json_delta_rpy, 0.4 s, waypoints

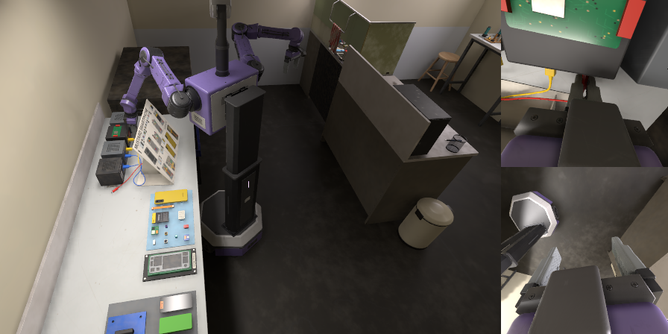R 78 -613 325, 0 0 -100, 0 -100 0, 94. L 497 315 54, 4 6 -100, 81 -59 -1, 10. Base. Camera -898 846 1154, 46 -54 -71, -72 -69 6

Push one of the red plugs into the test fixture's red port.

{"right": {"position": {"x": 0.1, "y": 0.3, "z": 0.2}}, "left": {"position": {"x": 3.9, "y": 6.4, "z": 1.0}, "rotation": {"roll": 0.0, "pitch": 0.0, "yaw": 0.1}, "grip": 0.00}, "base": {"forward": 0.1, "left": 0.0, "turn_left": 0.0}}
